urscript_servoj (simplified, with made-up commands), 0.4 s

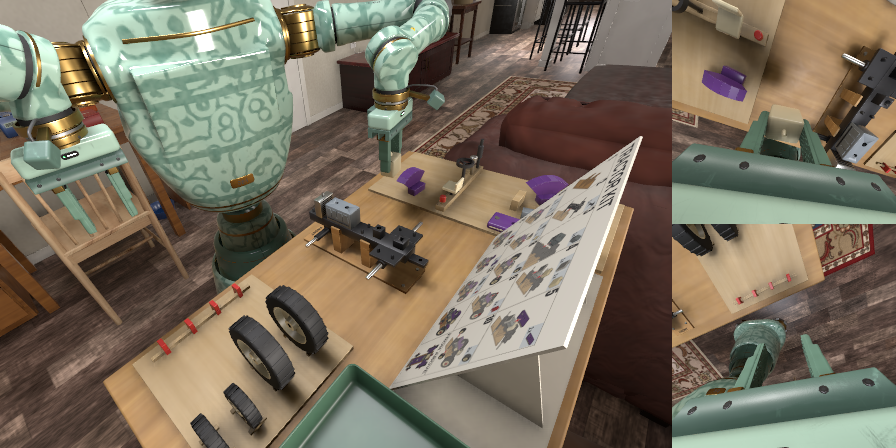R joints 117 60 -97 128 -114 111 22, 386 -241 232, 1 0 -100, 17 -99 0, 47. L joints 105 65 -101 127 121 -102 -59, 395 275 149, 0 0 -100, 47 -88 0, 41. Torso joints 295. Base. Camera 917 -126 498, -71 34 -61, 50 86 -9
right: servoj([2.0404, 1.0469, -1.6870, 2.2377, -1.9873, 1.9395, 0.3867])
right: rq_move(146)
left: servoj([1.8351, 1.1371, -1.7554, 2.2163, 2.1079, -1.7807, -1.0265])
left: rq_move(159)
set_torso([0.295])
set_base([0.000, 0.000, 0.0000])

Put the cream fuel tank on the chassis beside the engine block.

right: servoj([2.0409, 1.0480, -1.6861, 2.2382, -1.9860, 1.9394, 0.3865])
left: servoj([1.8644, 0.8079, -1.7193, 1.9862, 2.1932, -1.7959, -1.0150])
left: rq_move(252)
